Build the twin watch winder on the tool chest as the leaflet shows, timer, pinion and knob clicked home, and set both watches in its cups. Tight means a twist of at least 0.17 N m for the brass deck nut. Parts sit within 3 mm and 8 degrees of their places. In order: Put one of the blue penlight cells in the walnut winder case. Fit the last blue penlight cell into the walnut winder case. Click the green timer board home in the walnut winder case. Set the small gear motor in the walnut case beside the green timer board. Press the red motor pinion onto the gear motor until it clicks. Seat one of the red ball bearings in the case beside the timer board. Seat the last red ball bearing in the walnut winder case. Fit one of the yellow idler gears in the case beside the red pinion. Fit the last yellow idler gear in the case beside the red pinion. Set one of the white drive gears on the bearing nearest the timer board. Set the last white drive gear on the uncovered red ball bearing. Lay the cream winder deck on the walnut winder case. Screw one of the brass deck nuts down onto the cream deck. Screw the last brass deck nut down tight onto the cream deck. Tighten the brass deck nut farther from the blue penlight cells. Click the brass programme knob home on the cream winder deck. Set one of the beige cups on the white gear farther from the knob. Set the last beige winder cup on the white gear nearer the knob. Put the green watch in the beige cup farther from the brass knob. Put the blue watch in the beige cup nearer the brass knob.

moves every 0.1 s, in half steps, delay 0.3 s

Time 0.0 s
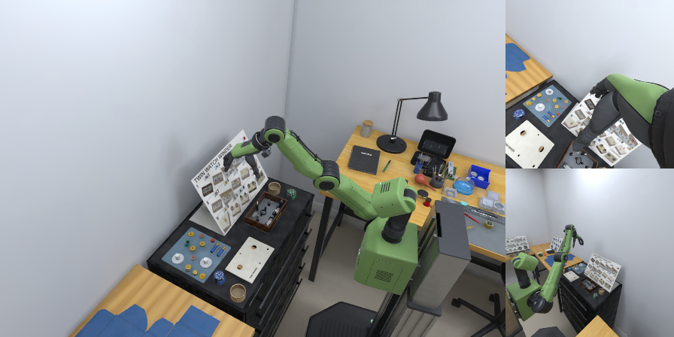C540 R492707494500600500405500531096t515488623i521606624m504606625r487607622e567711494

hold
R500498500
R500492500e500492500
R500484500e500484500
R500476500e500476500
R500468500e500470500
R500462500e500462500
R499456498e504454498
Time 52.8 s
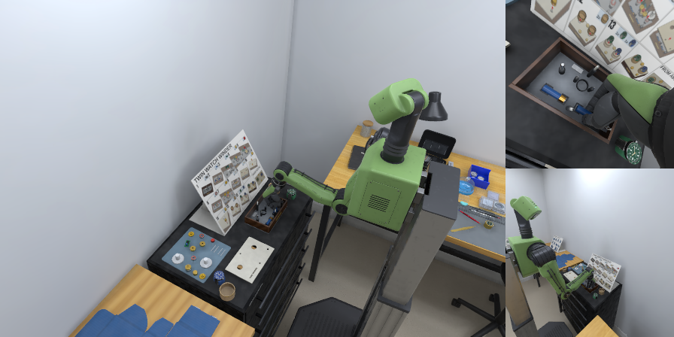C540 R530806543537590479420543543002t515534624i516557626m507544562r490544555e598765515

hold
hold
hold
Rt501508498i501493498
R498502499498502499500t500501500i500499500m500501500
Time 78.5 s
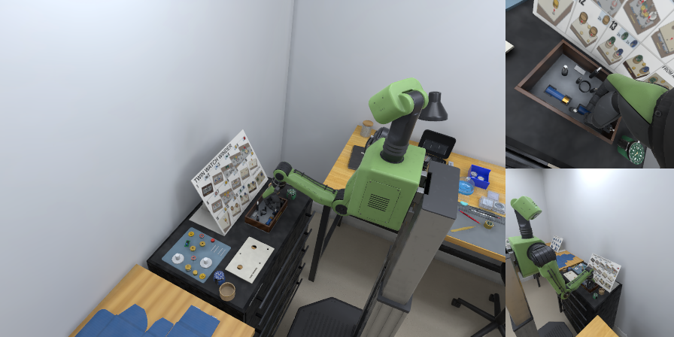C540 R530806541537590478421543543000t514538623i516559624m506544567r490542560e597765514

Rt501496500i499500500m500500502r500499502
Rt501495501m500499504r500499504
Rt501494501i500500501r500499505
Ri500501501m500499504r500499504
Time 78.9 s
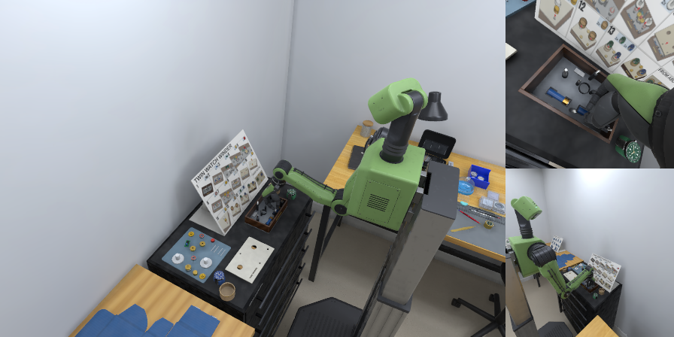C540 R529803541537590478421543543000t514538623i516561624m506544567r490542560e596765514

Rt500503501i500497501m500500504r500499503
Ri500496500
Rt500505500i500494500
Rt500506500i501494500
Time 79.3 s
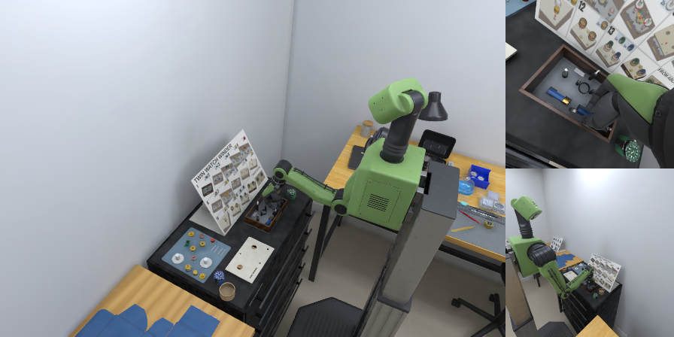C540 R530803541537590478421543543005t515532624i516562625m506543572r490540565e596765514

Rt500505500i501495500
Rt500505500i501494500
R502500501502500504500t500503499i500495499
R502502504506500510500t501508497i501491497m500500498r500500498
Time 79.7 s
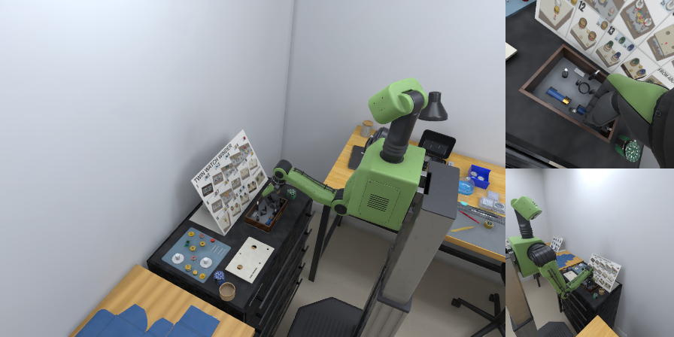C540 R530803541537590478421543543000t515540625i516555626m506543574r490540566e596765514

R506504506509500517500t500507497m500500497r500500497
R506504506511500518500t501505498i501495498m500500497
R505506503511500518500m500500497r500500497
R503508499510500519500t501504499i501496499m500500497
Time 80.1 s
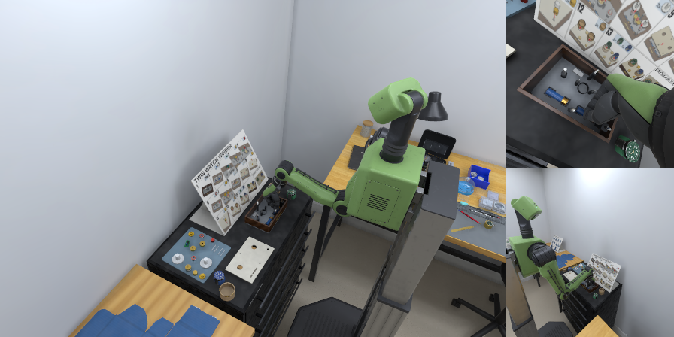C540 R530803542531593481418536544000t515541624i517552625m506543572r490540565e600766513

R504506498508500514500r500501498
R501502498503500506500
R500502500t501507497i501492497
Rt501509497i501491497m500501499r500501498
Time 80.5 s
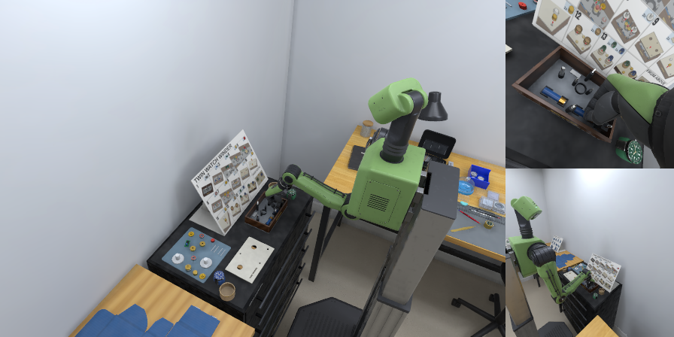C540 R530805543520597487414524546000t515541624i517552626m506543569r490540562e606767510

Rt501511496i501490496m500501498
Rt501512496i502489496m500500497r500501497
R501498498
R500486500t501507498i501494498m500500501r500499500
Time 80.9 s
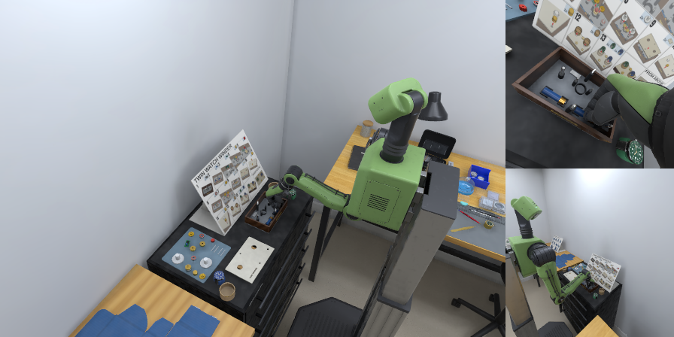C540 R530805543518598488414522546000t515541624i517551625m506544568r490541560e608767510

R500470500t500497500i499504500m500500505r500499505
R500450500t500491500i498512501m500500506r500498507
R500438500t500490500i498512500m500500506r500499506
R498442499i499507500m500499503r500500504
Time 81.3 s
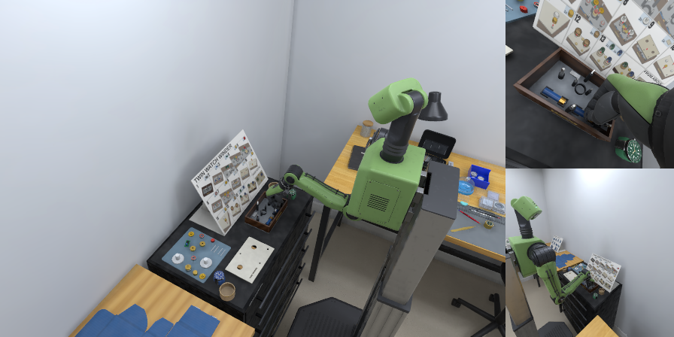C540 R530803543519598488414522546000t515541624i517552626m506544567r490541559e608767510

R498456499m500500502
R500476500m500500501
R500492500
hold
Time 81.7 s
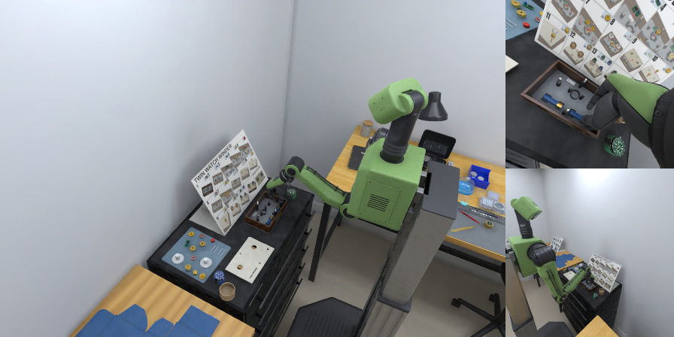C540 R530791543518598488414522546006t515532624i515562626m506543573r490540566e605767511

hold
B500500501
B500500507
B500500518
B500500531
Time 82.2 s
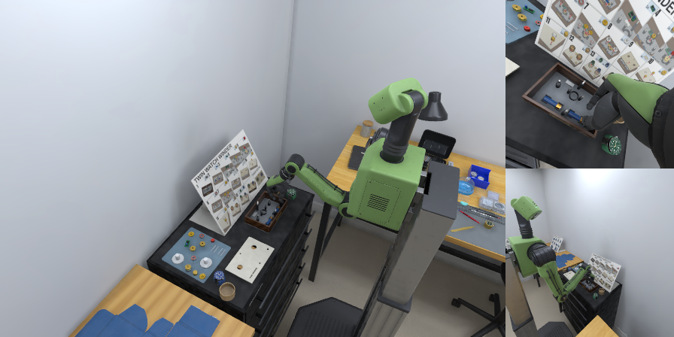C540 R530789543519598488414522546007t515531624i515562626m506544574r490541566e604767512

R498500499500498500500 B500500542
B500500553
R498500499 B500500562
B500500570
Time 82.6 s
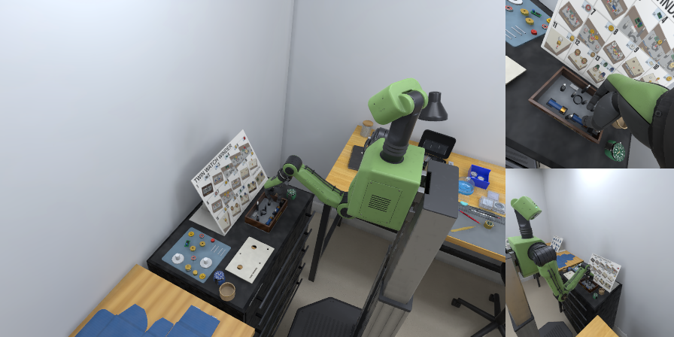C540 R527789538519598489412522542007t515531624i515562626m506544574r490541566e601767511

B500500574
B500500578
B500500578
B500500577
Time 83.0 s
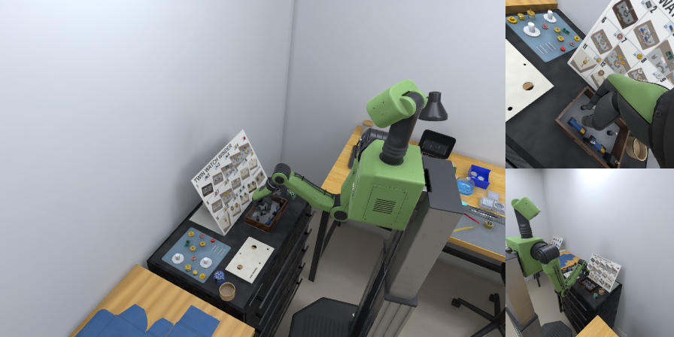C540 R514789521521598493406522525007t515531624i515562626m506544574r490541566e592767508

B500500573
B500500567
B500500559
B500500551
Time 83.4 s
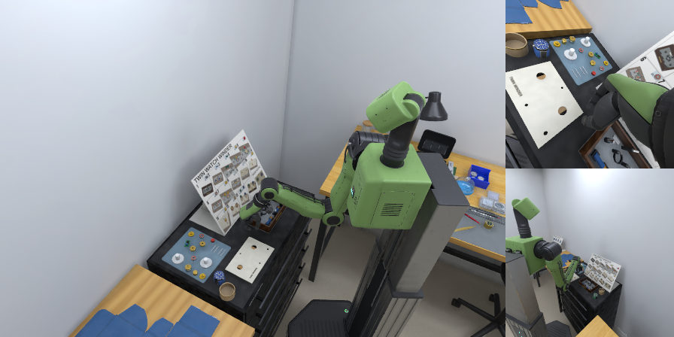C540 R501789493522598498402522500007t515531624i515562626m506544574r490541566e579767499

B500500540
B500500527
B500500514
R501500502
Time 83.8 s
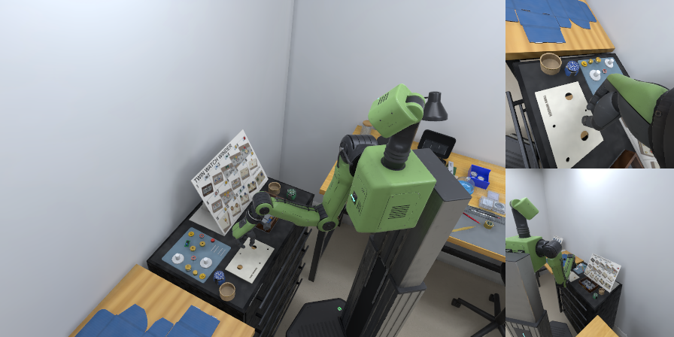C540 R497789473522598502404522484007t515531624i515562626m506544574r490541566e573767493

hold
hold
hold
hold
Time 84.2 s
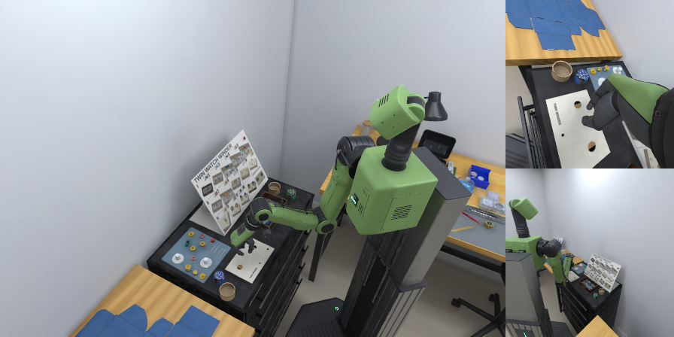C540 R496789469522598503405522480007t515531624i515562626m506544574r490541566e572767492

R477502506503502501500
R451504516504504505500
R424508526507508508500
R407510532505510509500
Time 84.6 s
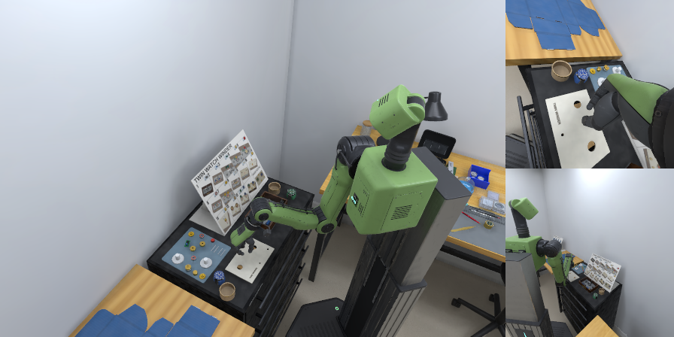C540 R496789469522598503404522480007t515531624i515562626m506544574r490541566e572767492

R402510534505512509500
R403510536503512509500
R401508537503514509500
R401508537500514511500
